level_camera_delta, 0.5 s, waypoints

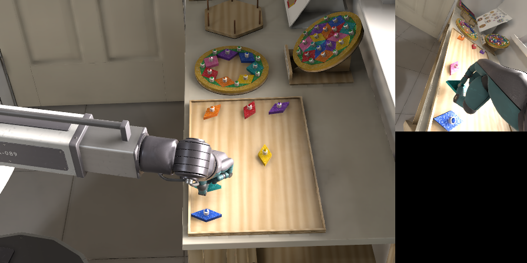R -26 1118 1011, 1 100 0, 34 0 94, 0, tips 18 35 104, 19 58 104, 7 33 79, -8 29 71, -17 31 63. Camera 1154, -3 68 73, 100 4 0

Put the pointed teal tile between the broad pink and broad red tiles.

R508493604500498500501t500502498i500496498m500500498r500500497l500500501
